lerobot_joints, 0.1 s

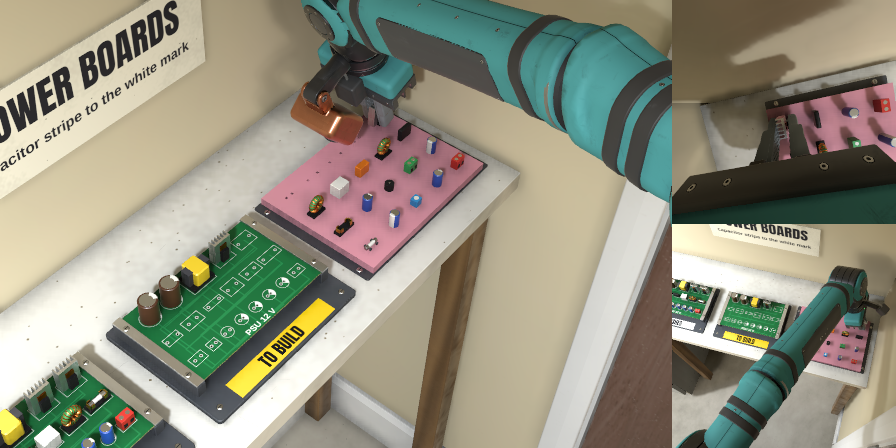R joints 9 20 89 -20 66 -100, 847 -202 18, 4 -33 -94, -99 -14 0, 13. Camera 173 539 873, 48 -48 -73, -68 -73 3
{"j1.pos": 9.4, "j2.pos": 20.5, "j3.pos": 88.5, "j4.pos": -20.3, "j5.pos": 66.3, "j6.pos": -99.9, "grip.pos": 12}

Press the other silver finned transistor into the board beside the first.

{"j1.pos": 9.1, "j2.pos": 20.1, "j3.pos": 88.2, "j4.pos": -20.2, "j5.pos": 67.1, "j6.pos": -99.9, "grip.pos": 0}
